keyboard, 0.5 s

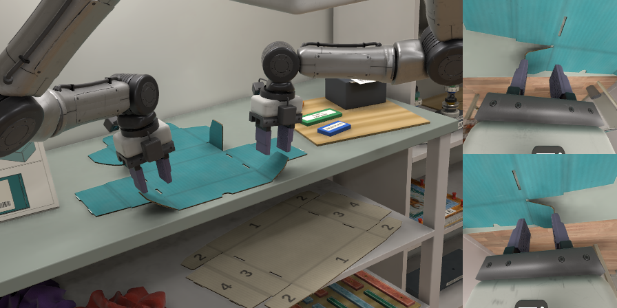R 57 543 1328, -11 99 -7, 86 13 50, 39. L -177 543 1191, 11 99 6, 85 -13 51, 40. Base. Camera 603, -2 39 92, 100 5 0

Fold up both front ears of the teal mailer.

R> d17 f32 w10 k5 j9 L> a16 f32 s10 i5 l9
